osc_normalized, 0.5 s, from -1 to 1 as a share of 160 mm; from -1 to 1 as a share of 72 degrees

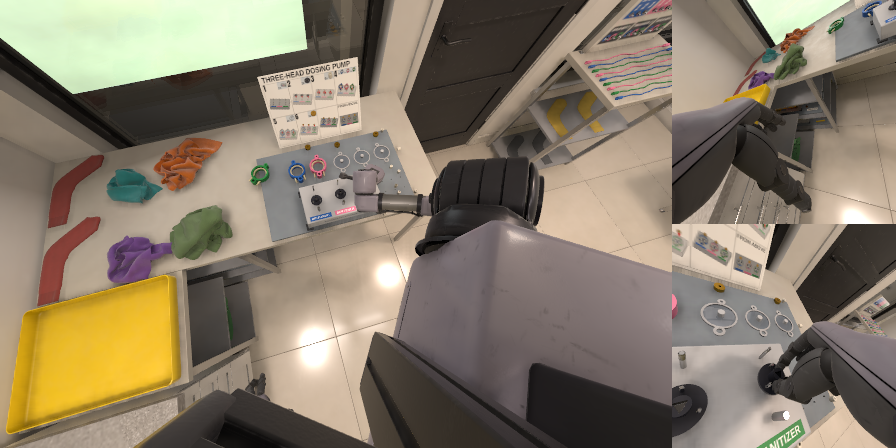R 206 -511 913, 0 0 -100, -14 -99 0, 3, tips 14 34 125, 22 59 126, 5 45 63, -12 43 56, -28 40 51. L 250 240 1022, 0 0 -100, -94 34 0, 96, tips 15 12 123, 26 -105 124, 5 -106 125, -16 -106 122, -40 -102 103. Base. Camera 177 -49 1732, 10 -30 -95, -94 -33 0

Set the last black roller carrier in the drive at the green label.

[-0.008, 0.009, -0.017, -0.020, -0.007, -0.029, 1.00, 0.007, 0.002, -0.002, 0.000, -0.006, -0.003, 0.000, 0.000, 0.000, 0.000, 0.000, 0.000, 0.000, 0.000, 0.000, 0.000, 0.000, 0.000, 0.000, 0.000, 0.000, -1.00, 0.000, 0.000, 0.000, 0.000, 0.000, 0.000, 0.000, 0.000, 0.000, 0.000, 0.000, 0.000, 0.000, 0.000, 0.000, 0.000, 0.000, 0.000]
